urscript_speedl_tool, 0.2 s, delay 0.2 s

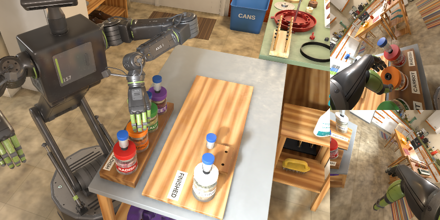R -445 710 609, 0 100 0, 65 0 -76, 96, tips 15 -12 123, 21 106 124, 4 106 125, -13 107 122, -28 104 102. L -110 832 838, 0 100 -1, -15 1 99, 56, tips 15 -12 125, 21 -82 126, 4 -82 126, -12 -83 121, -27 -81 111. Base. Camera 991, 0 68 74, 100 0 0

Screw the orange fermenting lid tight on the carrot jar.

speedl(in_tool([-0.003, 0.000, 0.001, 0.00, 0.00, 0.00]), a=5) # right
rq_move(0) # right
set_thumb([0.000, 0.000, 0.000]) # right
set_index([0.000, 0.000, 0.000]) # right
set_middle([0.000, 0.000, 0.000]) # right
set_ring([0.000, 0.000, 0.000]) # right
set_little([0.000, 0.000, 0.000]) # right
speedl(in_tool([0.001, 0.000, 0.004, 0.01, 0.01, -0.78]), a=5) # left
rq_move(107) # left
set_thumb([0.000, 0.000, 0.000]) # left
set_index([0.000, 0.000, 0.000]) # left
set_middle([0.000, 0.000, 0.000]) # left
set_ring([0.000, 0.000, 0.000]) # left
set_little([0.000, 0.000, 0.000]) # left
set_base([0.000, 0.000, 0.00])
